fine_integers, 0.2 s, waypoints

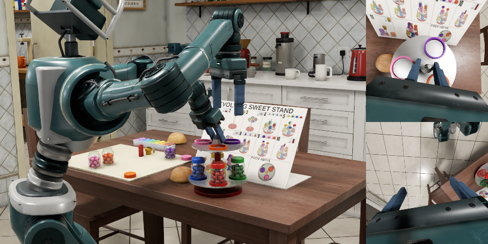R 339 -362 370, -1 0 -100, 0 100 0, 110. L 524 89 186, 51 19 -84, 36 -93 1, 32. Base. Camera -233 -1522 575, 36 92 -18, 93 -37 -2
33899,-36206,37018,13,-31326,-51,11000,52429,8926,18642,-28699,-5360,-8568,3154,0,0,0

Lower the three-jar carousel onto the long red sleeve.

33878,-36202,37026,12,-31327,-51,11000,52348,8979,17162,-28699,-5365,-8586,2052,12,-12,-1
